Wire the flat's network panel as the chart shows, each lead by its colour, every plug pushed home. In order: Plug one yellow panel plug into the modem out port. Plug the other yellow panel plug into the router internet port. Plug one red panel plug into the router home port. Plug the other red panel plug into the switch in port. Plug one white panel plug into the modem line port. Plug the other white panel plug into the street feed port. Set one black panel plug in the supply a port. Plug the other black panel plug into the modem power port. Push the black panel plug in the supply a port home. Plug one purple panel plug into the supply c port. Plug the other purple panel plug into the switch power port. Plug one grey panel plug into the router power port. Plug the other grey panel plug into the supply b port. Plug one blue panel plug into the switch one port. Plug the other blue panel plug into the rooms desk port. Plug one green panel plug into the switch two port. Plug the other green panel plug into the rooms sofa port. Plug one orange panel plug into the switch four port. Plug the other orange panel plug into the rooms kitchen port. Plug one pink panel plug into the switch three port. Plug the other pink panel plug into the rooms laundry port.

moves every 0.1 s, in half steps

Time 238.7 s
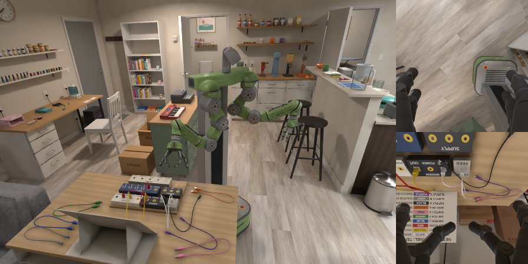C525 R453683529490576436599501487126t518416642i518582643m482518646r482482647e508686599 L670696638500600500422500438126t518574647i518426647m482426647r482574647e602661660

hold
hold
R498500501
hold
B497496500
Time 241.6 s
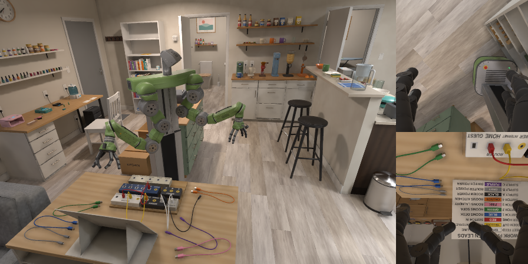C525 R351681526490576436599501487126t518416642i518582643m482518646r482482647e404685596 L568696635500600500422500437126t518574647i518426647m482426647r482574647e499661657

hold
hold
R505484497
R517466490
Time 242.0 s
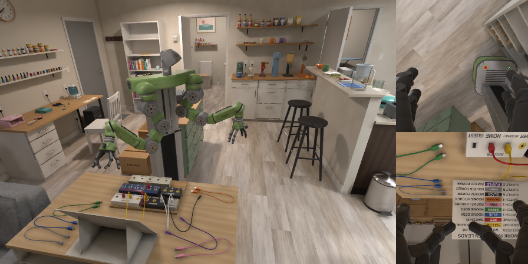C525 R350680526491576436599501487126t518416642i518582643m482518646r482482647e404685596 L567696635500600500422500438126t518574647i518426647m482426647r482574647e499661657

R539454479
R563452467499504498500
R589458456496516498500
R608464448492528496500
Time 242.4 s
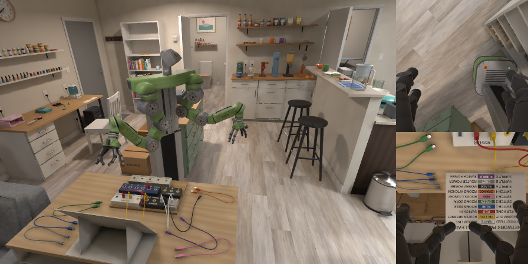C525 R362671519488576436598501482126t518416642i518582643m482518646r482482647e405682595 L567696635500600500422500438126t518574647i518426647m482426647r482574647e499661657

R619474447491532491500
R626482449492530489500e512504496
R627492454495526486500e506502484
R626498456496522483500
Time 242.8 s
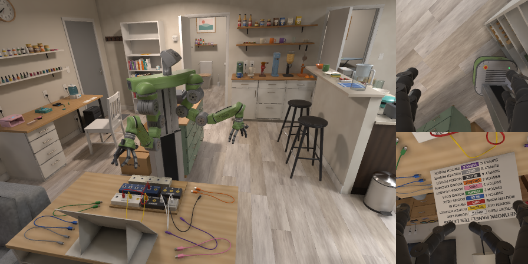C525 R387667509478574436592493461126t518416642i518582643m482518646r482482647e409682595 L567696635500600500422500438126t518574647i518426647m482426647r482574647e499661657

R627506461500518480500
R630512466503514476500
R631520473507512473500
R628526480512510472500
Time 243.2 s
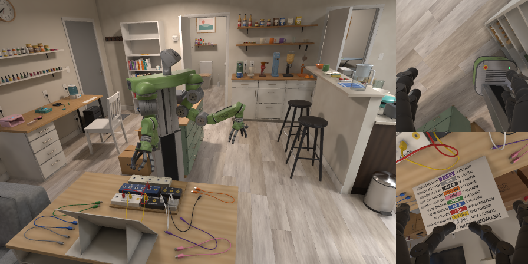C525 R414670502482578440584481449126t518416642i518582643m482518646r482482647e412678589 L567696635500600500422500438126t518574647i518426647m482426647r482574647e499661657

R626534486518508467500
R625540492523506464500
R620548500531502461500
R616554508537500456500
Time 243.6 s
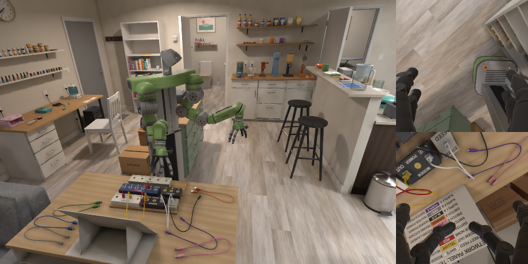C525 R440678500497589454576472441126t518416642i518582643m482518646r482482647e417671583 L567696635500600500422500438126t518574647i518426647m482426647r482574647e499661657

R611562514545498453500e511478467
R603568520551498451500
R592574522557496449500
R579576525562496449500
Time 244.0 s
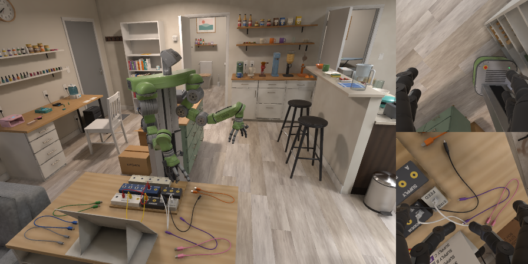C525 R463692505527595487567472431126t518416642i518582643m482518646r482482647e419667577 L567696635500600500422500438126t518574647i518426647m482426647r482574647e499661657

R566574527564494449500
R556574526566496451500
R545572525565496453500
R536570523565496456500
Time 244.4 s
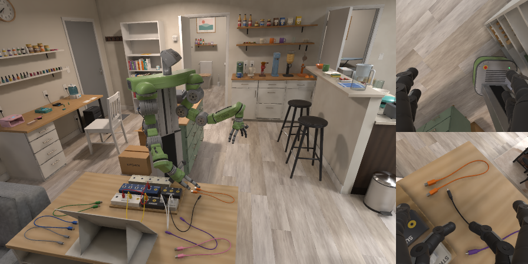C525 R476708512555578529562486423126t518416642i518582643m482518646r482482647e419666566 L567696635500600500422500438126t518574647i518426647m482426647r482574647e499661657

R530568521558498461500
R525566521548500468500
R519562523529500479500
R514556522e505532494
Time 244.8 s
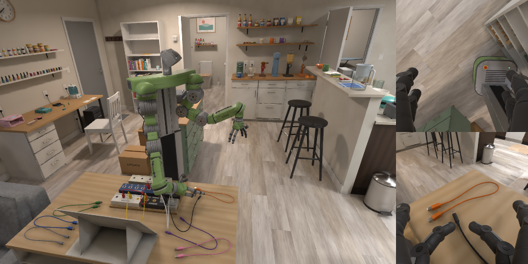C525 R482721517567551553562500422126t518416642i518582643m482518646r482482647e421668555 L567696635500600500422500438126t518574647i518426647m482426647r482574647e499661657

R510546517500502497500
R507536513
R502518506
hold
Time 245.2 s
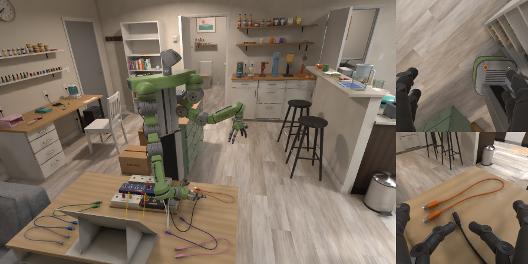C525 R484728519568550553562500421126t518416642i518582643m482518646r482482647e421673556 L567696635500600500422500437126t518574647i518426647m482426647r482574647e499661657

R497500500
hold
R500500503500498500500
R506508508500492500500
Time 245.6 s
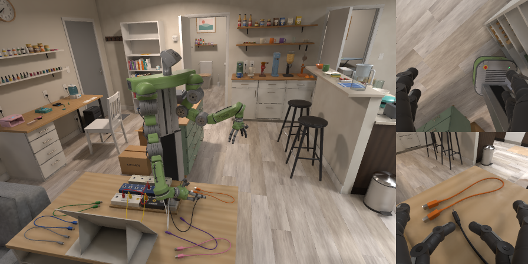C525 R484729519568550553562500421126t518416642i518582643m482518646r482482647e421673556 L567696635500600500422500438126t518574647i518426647m482426647r482574647e499661657

R512520516500482500500
R520532525500472500500
R525540529500466500500
R518542522500476500500
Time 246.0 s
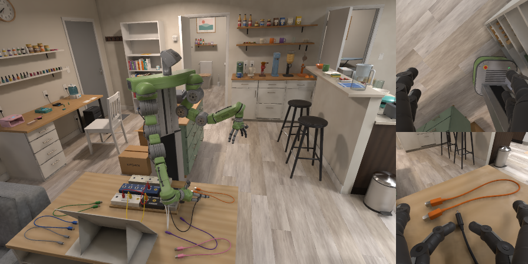C525 R488735524558549565575500433126t518416642i518582643m482518646r482482647e428671549 L567696635500600500422500438126t518574647i518426647m482426647r482574647e499661657

R507538513498488501500
R499530506
R497520502
R497510502
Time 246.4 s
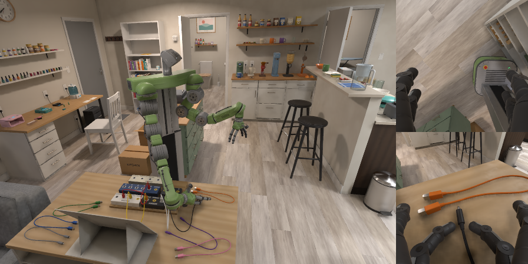C525 R489742525554550568578500438126t518416642i518582643m482518646r482482647e431670544 L567696635500600500422500438126t518574647i518426647m482426647r482574647e499661657

R498504501
Rr500501500
Rr500502500
Rm500500501
Rm500490501r500510500
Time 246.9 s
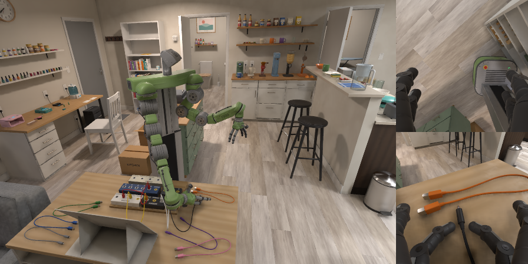C525 R489742525554550568578500437126t518416642i518582643m482518646r482481647e431670544 L567696635500600500422500438126t518574647i518426647m482426647r482574647e499661657

Rm500482497r500519497
Rm500484496
Rm500487496
Rm500490497r500509497
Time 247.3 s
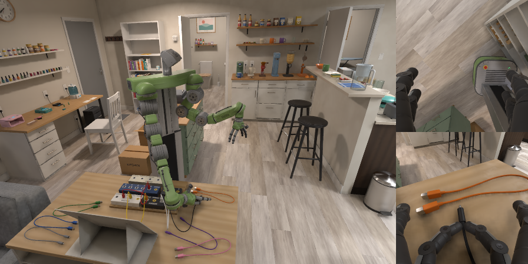C525 R489742525555550567578499437126t518416642i518582643m482511647r482493647e431670544 L567696635500600500422500438126t518574647i518426647m482426647r482574647e499661657

Rm500491497r500511496
Rr500513496
Rm499491497r500513496
Rm499491497r500514496
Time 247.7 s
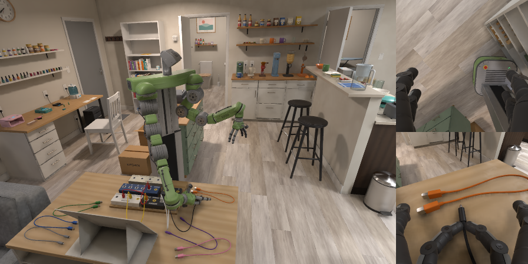C525 R489742525554550567578499437126t518416642i518582643m482511648r482494647e431670544 L567696635500600500422500438126t518574647i518426647m482426647r482574647e499661657

Rm499491497r500514495
Rm499490497r500514495
Rm499490496
Rm499490496r500514495
Rm500489495r500509493
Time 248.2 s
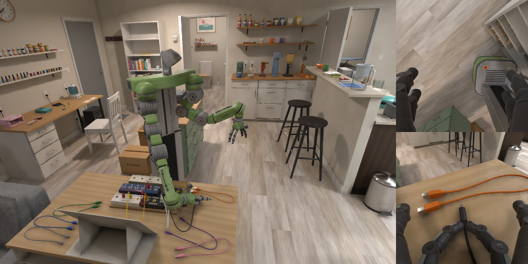C525 R488741525554550567578499437126t518416642i518582643m482512648r482495648e431670544 L567696635500600500422500438126t518574647i518426647m482426647r482574647e499661657

Rm500481490r500506494
hold
Rm500483492r500508495
Rm500485493r500509495
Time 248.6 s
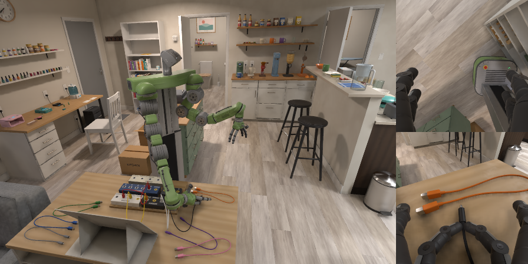C525 R489742525554550567578499437126t518416642i518582643m482510646r482493646e431670544 L567696635500600500422500437126t518574647i518426647m482426647r482574647e499661657

Rm500485493r500509495
Rm500485492r500508494
hold
hold
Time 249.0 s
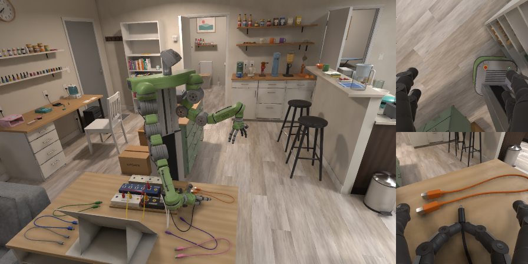C525 R489742525554550567578499437126t518416642i518582643m482509645r482491645e431670544 L567696635500600500422500438126t518574647i518426647m482426647r482574647e499661657

Rm500487493
Rr500509494
Rr500508494
hold
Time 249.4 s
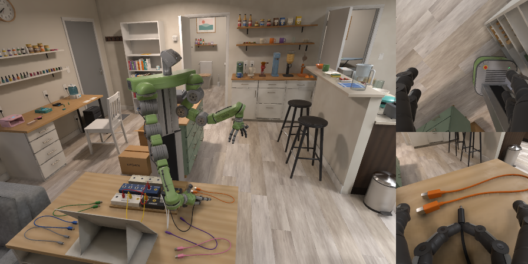C525 R489742525554550567578499437126t518416642i518582643m482508644r482490643e431670544 L567696635500600500422500438126t518574647i518426647m482426647r482574647e499661657

Rm500488493
R498498504
R500478503
R502452499500502500500
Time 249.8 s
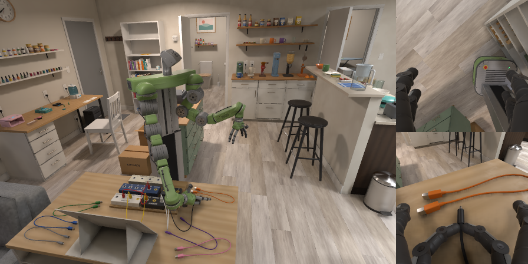C525 R489741525554550568578500438126t518416642i518582643m482507643r482489643e430671545 L567696635500600500422500438126t518574647i518426647m482426647r482574647e499661657

R505422494502508499500
R510402490502516496500m500488493r500509495
R517394486502522496500m500487492r500508495
R522394482502524496500m500486491r500508494e486486532
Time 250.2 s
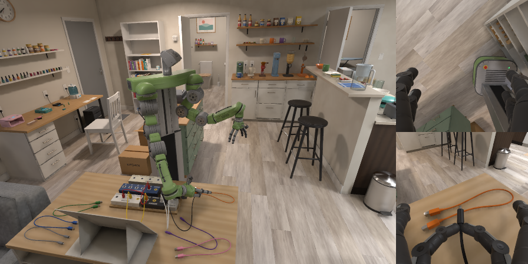C525 R491723523561550562571499430126t518416642i518582643m482506642r482488642e427667552 L567696635500600500422500438126t518574647i518426647m482426647r482574647e499661657

R526396479502524496500r500508494
R529398475502522496500
R532400472502522496500m500487492r500509494
R533402471502522496500
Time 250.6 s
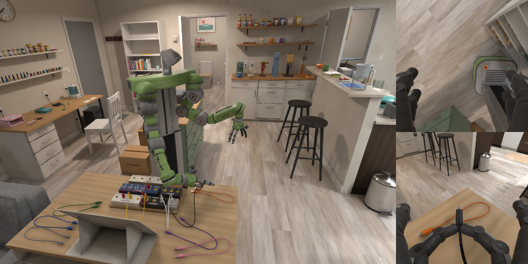C525 R497703517571548551559499419126t518416642i518582643m482504641r482486641e425663557 L567696635500600500422500438126t518574647i518426647m482426647r482574647e499661657

R535402470502522496500
R537404469502522496500
R538406468501522494500
R539406465501524494500
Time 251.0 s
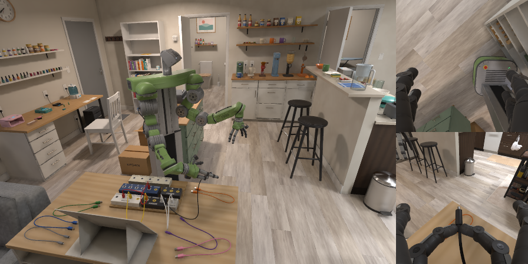C525 R506683510579546540546498411126t518416642i518582643m482504640r482485640e427658557 L567696635500600500422500438126t518574647i518426647m482426647r482574647e499661657

R540408464501524494500
R543410464500524497500
R545410463500524497500
R544410461500526497500
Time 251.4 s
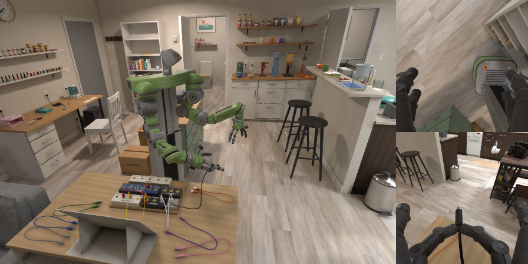C525 R515664502586544526530498405126t518416642i518582643m482504640r482485640e430652554 L567696635500600500422500438126t518574647i518426647m482426647r482574647e499661657

R544412461501526494500
R542418465501524494500
R526448479500516497500
R510478493
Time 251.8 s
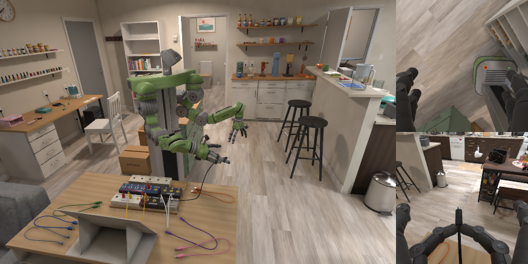C525 R523649495590541514515499401126t518416642i518582643m482504640r482485640e433647552 L567696635500600500422500438126t518574647i518426647m482426647r482574647e499661657

hold
hold
hold
hold
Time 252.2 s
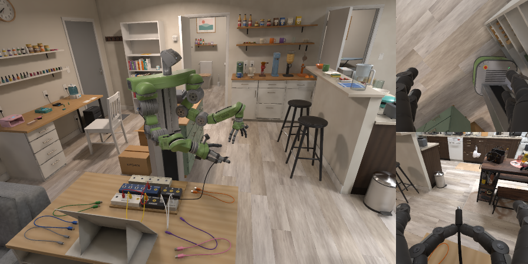C525 R524649494590541513515499401126t518416642i518582643m482504640r482485640e433647552 L567696635500600500422500438126t518574647i518426647m482426647r482574647e499661657

hold
hold
R515464487499512498500
R532430472500524497500
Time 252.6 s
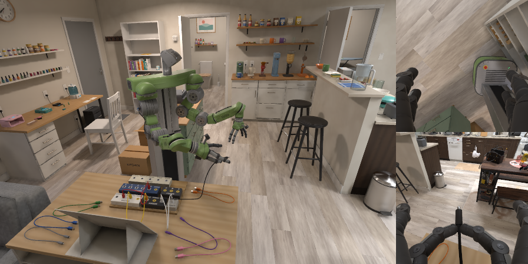C525 R525647493591541510512499401126t518416642i518582643m482504640r482485640e434646552 L567696635500600500422500438126t518574647i518426647m482426647r482574647e499661657

R538410468500528497500
R535416473502528496500
R528418477501526494500
R522424482499524496500
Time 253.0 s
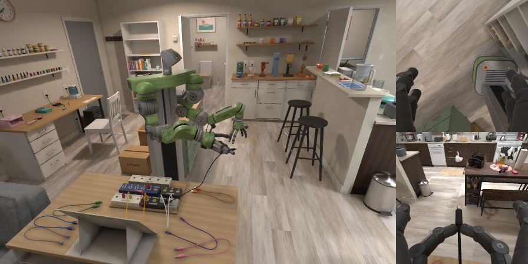C525 R532630487592539494493500400126t518416642i518582643m482504640r482485640e438639550 L567696635500600500422500438126t518574647i518426647m482426647r482574647e499661657

R515430487500520497500
R511436492500516497500
R507442495499512498500
R503450498
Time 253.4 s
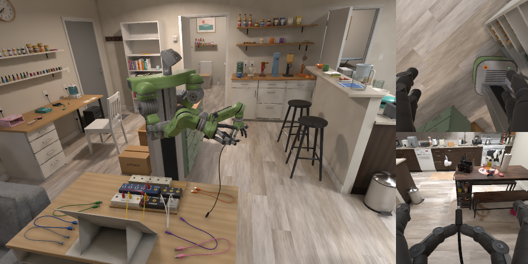C525 R535617484591537483482500402126t518416642i518582643m482504640r482485640e441633550 L567696635500600500422500438126t518574647i518426647m482426647r482574647e499661657

R502460499500502500500
R500466500
R498474501
R497480502
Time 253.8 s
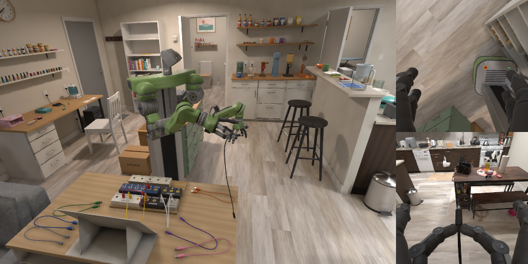C525 R536610483591537482481500402126t518416642i518582643m482504640r482485640e443628549 L567696635500600500422500438126t518574647i518426647m482426647r482574647e499661657

R497488502
hold
hold
hold
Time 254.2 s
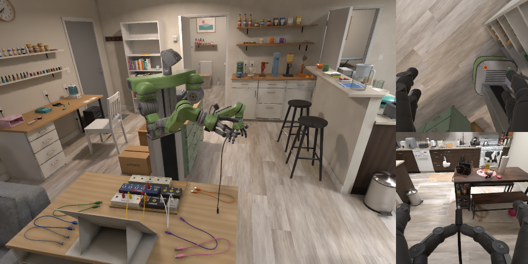C525 R536608483591537482481500402126t518416642i518582643m482504640r482485640e443627549 L567696635500600500422500438126t518574647i518426647m482426647r482574647e499661657

hold
hold
hold
hold
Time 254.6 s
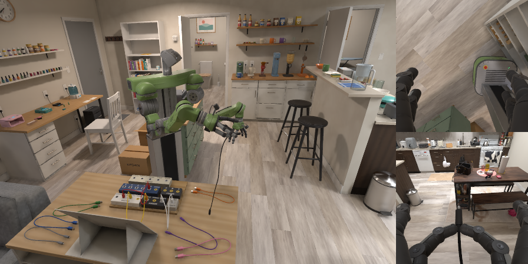C525 R536608483591537482481500402126t518416642i518582643m482504640r482485640e443627549 L567696635500600500422500438126t518574647i518426647m482426647r482574647e499661657

hold
hold
hold
hold
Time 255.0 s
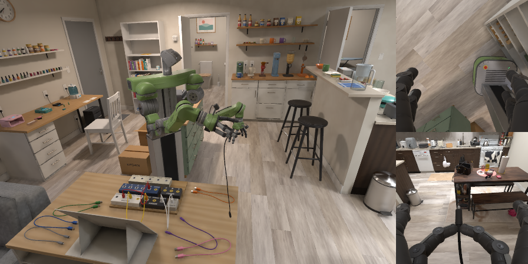C525 R536608483591537482481500402126t518416642i518582643m482504640r482485640e443627549 L567696635500600500422500438126t518574647i518426647m482426647r482574647e499661657

hold
R497516502
R494536502
R489562505
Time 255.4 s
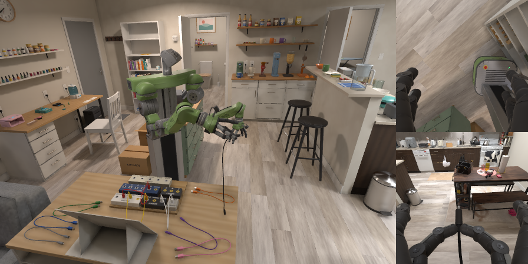C525 R536612484591538482481500402126t518416642i518582643m482504640r482485640e442629549 L567696635500600500422500438126t518574647i518426647m482426647r482574647e499661657

R483572510498496501500
R474578519484484509500
R469570525468468518500
R465562530457460523500
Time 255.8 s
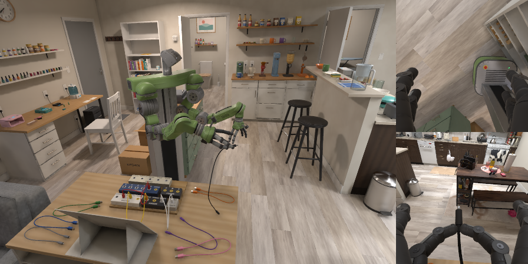C525 R531627487590541487492488401126t518416642i518582643m482504640r482485640e439639552 L567696635500600500422500438126t518574647i518426647m482426647r482574647e499661657

R460556534454460525500
R454554538453462527500
R447550543451462528500
R438554547449464529500
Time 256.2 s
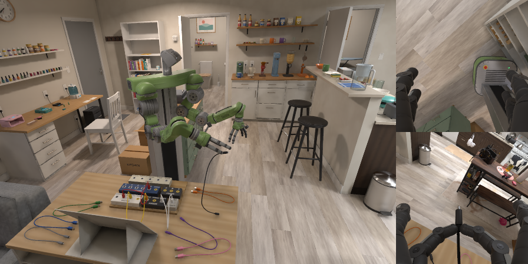C525 R522639494584554495522457412126t518416642i518582643m482504640r482485640e435644555 L567696635500600500422500438126t518574647i518426647m482426647r482574647e499661657

R433554551451468531500
R426560555449470532500e473548549
R421562559450472533500e472562554
R417568559451476535500e469566564
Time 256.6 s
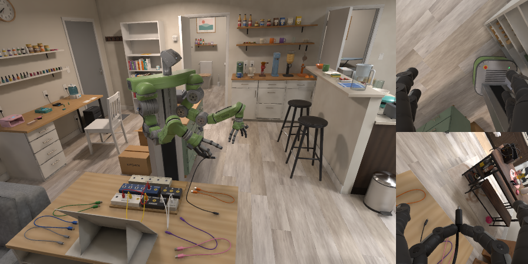C525 R507652505573568489549437439126t518416642i518582643m482504640r482485640e429654566 L567696635500600500422500437126t518574647i518426647m482426647r482574647e499661657

R415568561452480537500e463562576
R415572561455484537500
R415574561461488538500
R417576559465494540500
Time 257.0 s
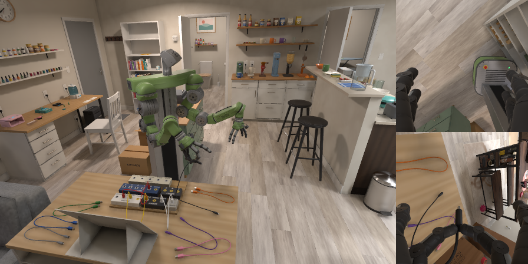C525 R490667516557578473570437467126t518416642i518582643m482504640r482485640e420667583 L567696635500600500422500438126t518574647i518426647m482426647r482574647e499661657

R418578557466496542500
R419584555470498544500
R422586553473500549500
R426590551478502552500
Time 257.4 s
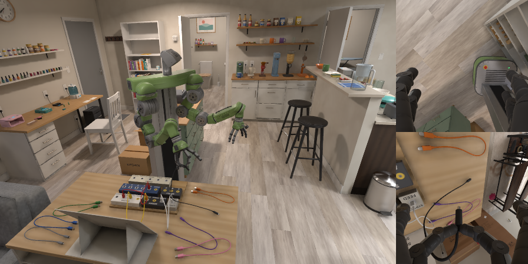C525 R473683527533583456587455481126t518416642i518582643m482504640r482485640e409676600 L567696635500600500422500438126t518574647i518426647m482426647r482574647e499661657

R431594547481502556500
R437598543483502559500e452524522
R447598536486500557500
R463596524492500537500
